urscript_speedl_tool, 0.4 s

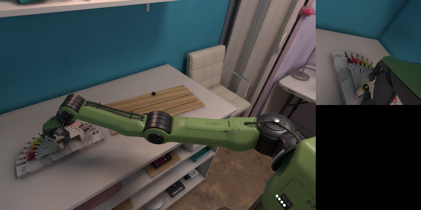R -365 589 468, -1 100 0, -96 -1 28, 15, tips 17 26 107, 17 68 108, 6 43 74, -10 40 66. Base. Camera 659, 3 64 77, 100 -4 0

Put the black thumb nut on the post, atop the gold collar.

speedl(in_tool([-0.156, 0.052, -0.020, -0.24, -0.10, 0.11]), a=5)
rq_move(202)
set_thumb([0.001, -0.011, 0.001])
set_index([0.000, 0.007, 0.000])
set_middle([0.000, 0.000, 0.000])
set_ring([0.000, 0.000, 0.000])
set_base([0.000, 0.000, 0.000])
